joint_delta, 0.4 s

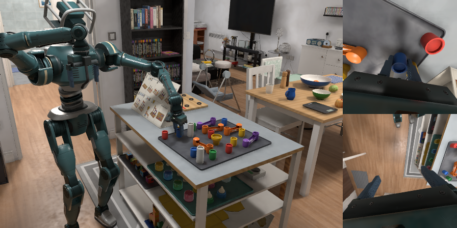R joints 130 39 -106 94 -59 98 -128, 443 -187 431, 0 0 -100, 0 100 0, 110. L joints 76 38 -99 66 77 -74 118, 553 319 50, 1 18 -98, -100 9 1, 35. Torso joints 475. Base. Camera 1546 -837 779, -63 68 -38, 74 68 1

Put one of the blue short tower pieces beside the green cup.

R499500500502499498501500 L589583508573533426460488 T501
